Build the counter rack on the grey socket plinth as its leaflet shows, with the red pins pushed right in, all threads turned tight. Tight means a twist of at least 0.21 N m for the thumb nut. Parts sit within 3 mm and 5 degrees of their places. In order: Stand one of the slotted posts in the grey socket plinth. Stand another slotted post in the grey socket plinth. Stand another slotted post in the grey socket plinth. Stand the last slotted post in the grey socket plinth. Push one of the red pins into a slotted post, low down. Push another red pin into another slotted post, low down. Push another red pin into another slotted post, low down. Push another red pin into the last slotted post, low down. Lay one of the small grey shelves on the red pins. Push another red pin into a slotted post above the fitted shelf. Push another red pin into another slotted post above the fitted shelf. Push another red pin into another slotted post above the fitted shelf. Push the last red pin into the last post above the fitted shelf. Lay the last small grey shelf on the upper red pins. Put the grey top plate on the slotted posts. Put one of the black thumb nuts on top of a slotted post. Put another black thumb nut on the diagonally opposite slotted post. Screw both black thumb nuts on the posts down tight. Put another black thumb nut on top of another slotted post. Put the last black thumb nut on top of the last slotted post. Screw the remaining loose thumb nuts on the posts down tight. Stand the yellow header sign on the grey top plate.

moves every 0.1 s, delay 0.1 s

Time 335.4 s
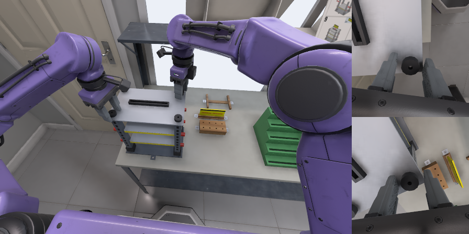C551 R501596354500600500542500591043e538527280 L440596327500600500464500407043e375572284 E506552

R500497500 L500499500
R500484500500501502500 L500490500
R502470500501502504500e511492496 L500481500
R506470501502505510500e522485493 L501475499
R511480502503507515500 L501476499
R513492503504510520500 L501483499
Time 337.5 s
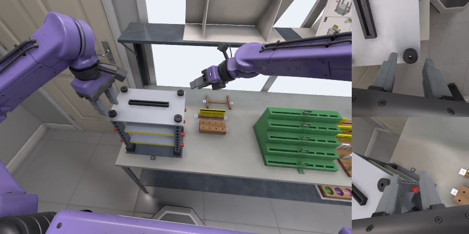C551 R515593362440570540579541547030e578519270 L440588327500600500464500407043e376567285 E506552

R512513508499522512500
R512514508498522511500
R512516507497523510500
R512516507496523510500
R513516507496523509500
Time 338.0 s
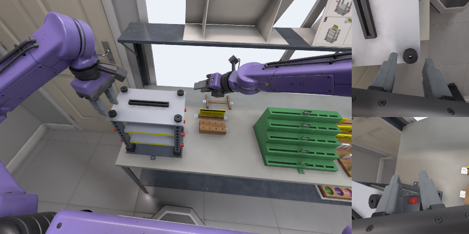C551 R520598366444561557581555520030e585523271 L440588327500600500464500407043e376567285 E506552

R513517507495523508500
R514518506494523507500
R514518506493523507500e501507507
R515519506491523506500e498506508
R515519506490523505500e492503508
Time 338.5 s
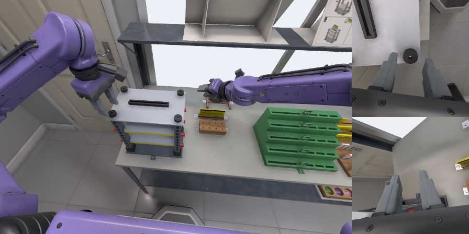C551 R526605368458559569575565489030e588526273 L440588327500600500464500407043e376567285 E506552

R515520505489522505500e482497508
R515519505488522505500e476494507
R515519505487521505500e471492507
R515518506485520505500e467492507
R515518506485519505500e475497509
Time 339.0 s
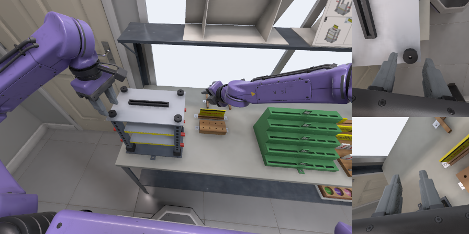C551 R532613371475568569561566457030e582526276 L440588327500600500464500407043e376567285 E506552

R515517506484519505500
R515517505483519505500
R515517505482518506500
R515517504482516507500
R515516505482515507500
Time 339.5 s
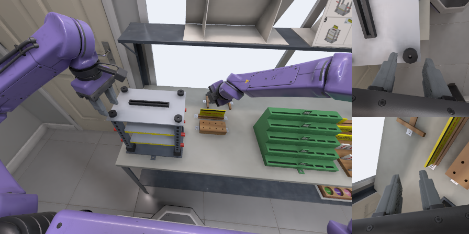C551 R538621373487581557541557429030e579529281 L440588327500600500464500407043e376567285 E506552

R514516505481515508500
R514515505481515508500
R514516505480514508500
R513515505481514508500
R513516504480513509500
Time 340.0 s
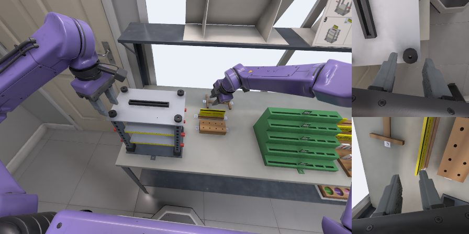C551 R544627375488592536518538409030e584541287 L440588327500600500464500407043e376567285 E506552

R512516504481513509500
R511516504481512509500
R511515504481512509500
R509513504484510508500
R507511503487508507500
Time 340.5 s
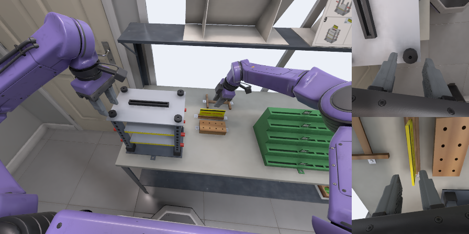C551 R549634377480597513497512401030e582553294 L440588327500600500464500407043e376567285 E506552

hold
hold
hold
hold
hold
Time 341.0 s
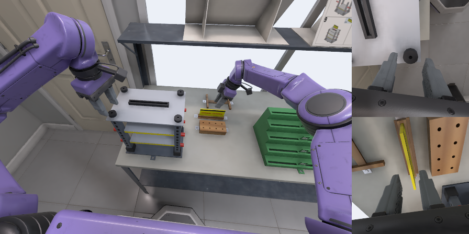C551 R551637378474597503490500401030e579560297 L440588327500600500464500407043e376567285 E506552

hold
hold
hold
L499500500
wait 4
R498511500499500500497
R496522501
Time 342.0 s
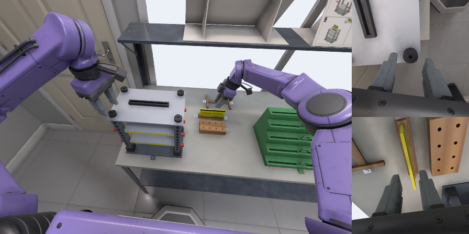C551 R551637378475597503490501401030e579560297 L440588327500600500464500407043e376567285 E506552

R493534501
R493537502
R494533501
R496526500
R498515499
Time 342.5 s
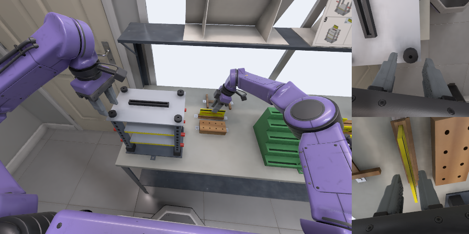C551 R549648378474597502490499401027e576568299 L440588327500600500464500407043e376567285 E506552

R499508499
hold
R500501500500500500473
hold
hold
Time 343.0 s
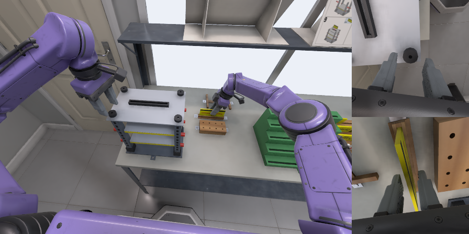C551 R548652378474597502490500401014e575571299 L440588327500600500464500407043e376567285 E506552

hold
R500498500
R500491500
R500484500
R500480500
R500481500
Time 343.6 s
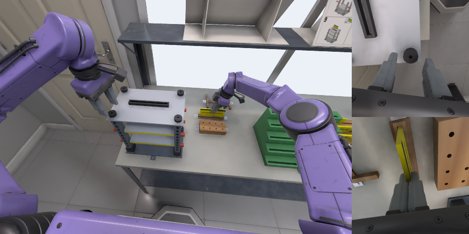C551 R548650378474597502490500401005e575569299 L440588327500600500464500407043e376567285 E506552

R500487499
hold
hold
R500499500
hold
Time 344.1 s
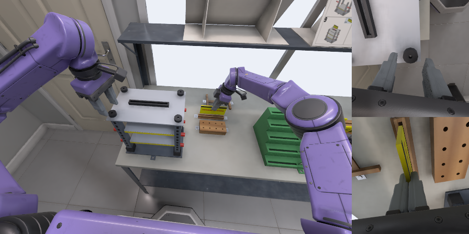C551 R548645378474597502490500401005e576566298 L440588327500600500464500407043e376567285 E506552

hold
hold
hold
R499500500
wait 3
R491485497 L500498487500499501500
R482469494 L500497473500498502500
R472452491499499501500 L497498458500499502500
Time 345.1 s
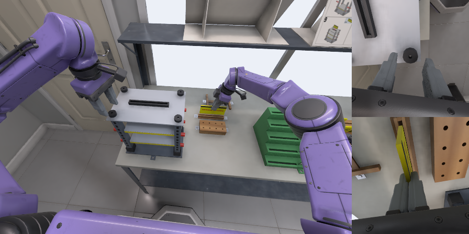C551 R547645378474597502490499401005e576566298 L440588326500600500465500406043e376567284 E506552

R466443487e493463493 L494500451500500500500
R462439487499499502500e489462492 L493501455500501499500
R461438488 L494502465500501498500
R461439488499499502500 L496501479499501499500
R461439489
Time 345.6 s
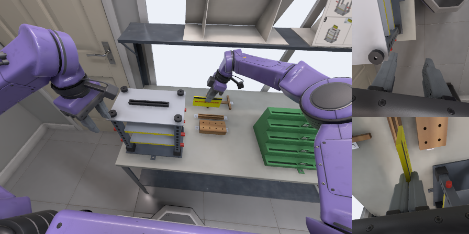C551 R534623374473596502491499400005e574551296 L438588310499600501465501406043e370566275 E506552

R460440489499500502500 L500500497
R459440490
R457441489500500501500
R456442488501500501500
R454445485
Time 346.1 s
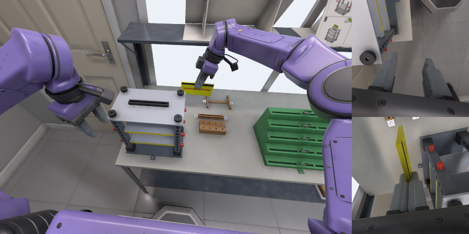C551 R517598370471596501491498400005e565540292 L438588307500600500464500407043e369567273 E506552

R451450481
R448458475
R445467469501501500500
R444479462501501499500
R444490456500500498500
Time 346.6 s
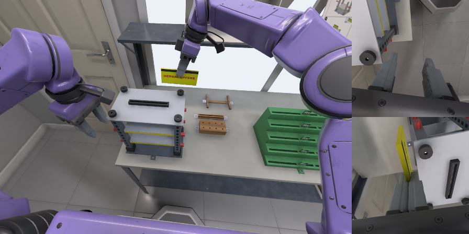C551 R497578362471596502490499400005e555533288 L438588307500600500464500407043e369567273 E506552

R445499454e479483483
R447505456499500498500
R457510465
R468513475
R482511486
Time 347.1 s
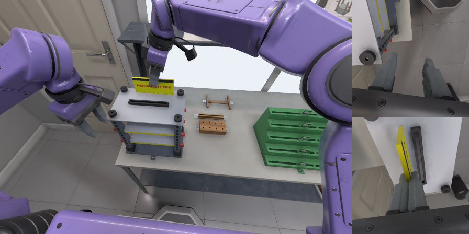C551 R475577344474597502490500401005e546526281 L438588307500600500464500407043e369567273 E506552

hold
hold
hold
hold
R500500500
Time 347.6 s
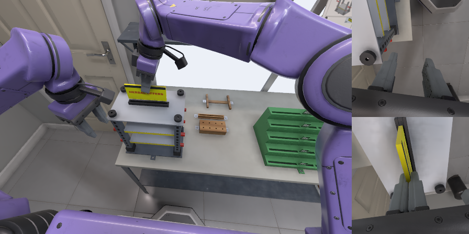C551 R470580341474596502490499401005e544526281 L438588307500600500464500407043e369567273 E506552

R501503500
R501508499501499500500
R501514498
R501517498
R500515499
R500510499
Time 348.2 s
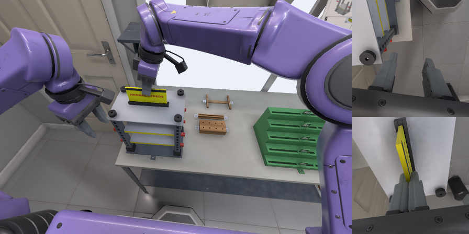C551 R470583340474596503491500400005e545526281 L438588307500600500464500407043e369567273 E506552

hold
hold
hold
R500500500500500500509
hold
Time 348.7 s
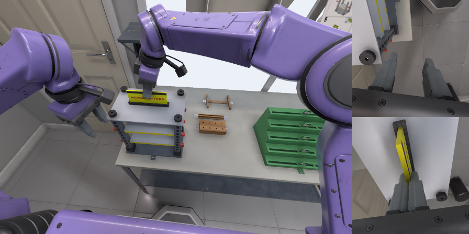C551 R470586340474597503490501400005e546526281 L438588307500600500464500407043e369567273 E506552

hold
R500499500500500500509
hold
R500500500500500500523
hold
hold
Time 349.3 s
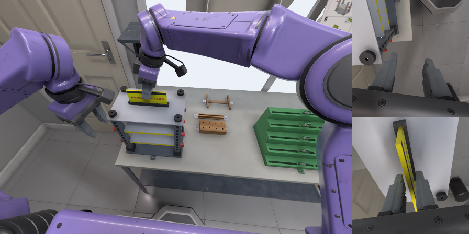C551 R470585340474597503490501400029e545526281 L438588307500600500464500407043e369567273 E506552

hold
hold
hold
R504488499 L510492498
R507475499 L520484497
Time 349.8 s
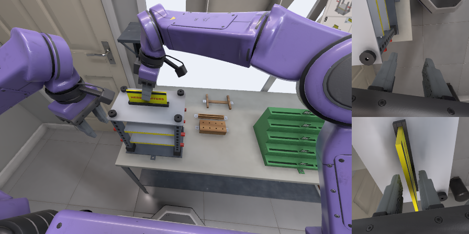C551 R470586340474597503490501400029e545526281 L438588307500600500464500407043e369567273 E506552

R511460499 L532474495
R514453499 L540469495
R515450499 L542467494
R514451498 L541469495e531472530
R511459498 L533474496
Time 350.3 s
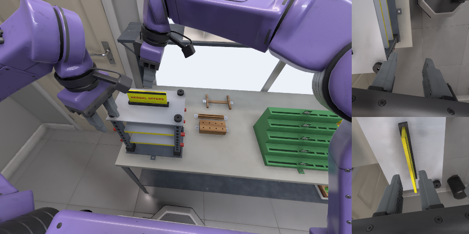C551 R475569340474597503490501400029e547523278 L451577305500600500464500407043e377558283 E506552

R508469499 L525480497
R504482499 L515488498
R502492500
hold
hold
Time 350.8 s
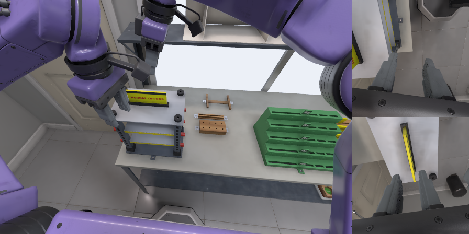C551 R477559340474597503490501400029e546521276 L460570304500600500464500407043e385551290 E506552

hold
hold
hold
hold
hold
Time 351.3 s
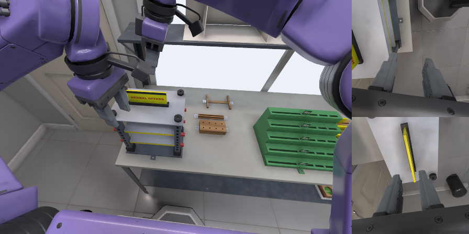C551 R477559340474597503490501400029e546521276 L460570304500600500464500407043e385551290 E506552

hold
hold
hold
hold
hold
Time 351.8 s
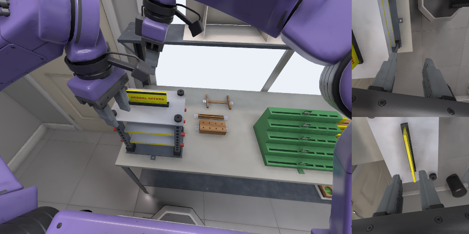C551 R477559340474597503490501400029e547521276 L460570304500600500464500407043e385551290 E506552

done
